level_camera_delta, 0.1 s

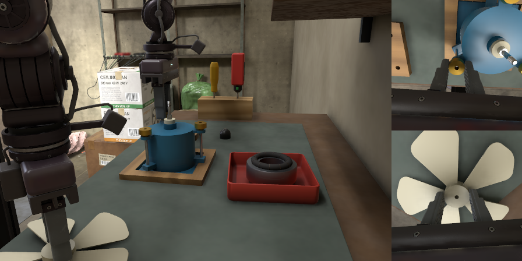R -180 242 338, 1 100 0, 54 0 -84, 38. L -79 163 700, 0 100 0, -25 0 -97, 23. Base. Camera 1131, -1 29 96, 100 3 0

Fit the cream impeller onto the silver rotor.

R500492501500500500490 L500502500500511500477 B500500500
